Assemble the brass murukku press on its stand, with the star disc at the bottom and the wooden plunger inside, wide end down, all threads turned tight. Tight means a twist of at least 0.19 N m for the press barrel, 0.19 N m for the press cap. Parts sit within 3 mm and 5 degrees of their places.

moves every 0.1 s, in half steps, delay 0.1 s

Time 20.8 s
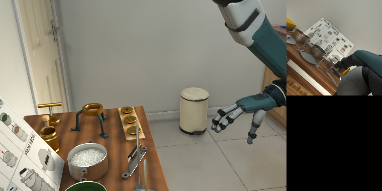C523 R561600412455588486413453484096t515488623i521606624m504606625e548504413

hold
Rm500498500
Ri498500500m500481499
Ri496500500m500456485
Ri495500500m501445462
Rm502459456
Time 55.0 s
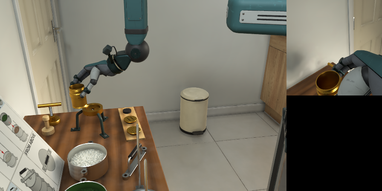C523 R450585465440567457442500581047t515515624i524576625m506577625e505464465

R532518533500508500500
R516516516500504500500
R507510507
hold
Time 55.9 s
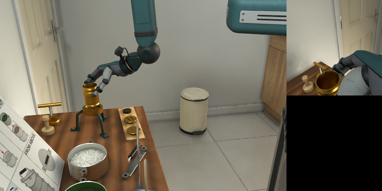C523 R454589470438567459445500584047t515515624i524576625m506577625e505468468

R500512500498502504500
R502514502
R502510502
R502508500500500502500
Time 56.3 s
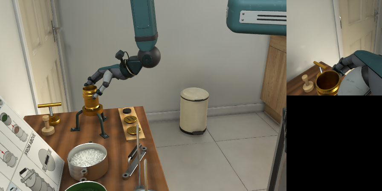C523 R454592470436566459446499584047t515515624i524576625m506577625e504472469

R502506500
hold
hold
R500500500
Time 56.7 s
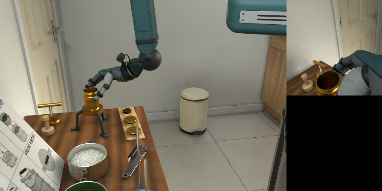C523 R454593470436565460446499584049t515513624i524577626m506578625e504473469

Rt503515498i499493499m500493499
Rt501505500i500498500m500498500
Rt500499500i500501500m500501500
Rt500497500i500503500m500503500
Rt500495500i500505500m500505500
Rt500485500i500517500m500515500
Rt500489500i500514500m500513500
hold
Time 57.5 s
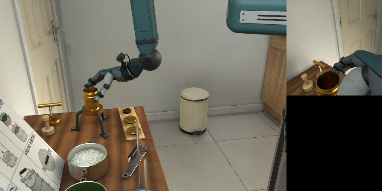C523 R454593470436565459446499584077t515501625i524592626m506592626e504473469

Rt500499500
hold
hold
R498496502511494491500
R496494502524482481500
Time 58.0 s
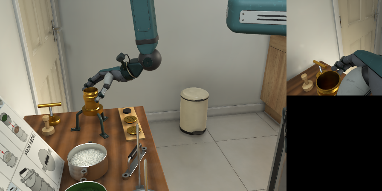C523 R454593470438568460444498583078t515500625i524593626m506593625e504472469

R493490505544466467500
R491488505559448455500
R484486502566432448500
R484488498566422448500i500499500
